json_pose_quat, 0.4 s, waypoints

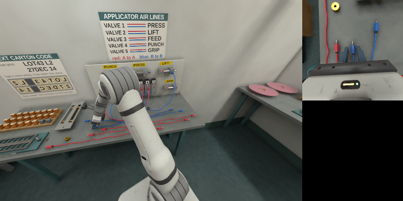R 598 235 31, 12 48 -87, 97 -25 -1, 26. Base. Head -29 37. Camera 0 108 601, 70 -39 -60, -49 -87 0
{"arm": {"position": [0.598, 0.235, 0.031], "rotation": [0.160, -0.767, -0.589, -0.198], "gripper": 0.026}, "base": [0.000, 0.000, 0.000], "head": [-0.508, 0.645]}

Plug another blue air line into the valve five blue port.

{"arm": {"position": [0.598, 0.235, 0.018], "rotation": [0.160, -0.766, -0.589, -0.199]}}
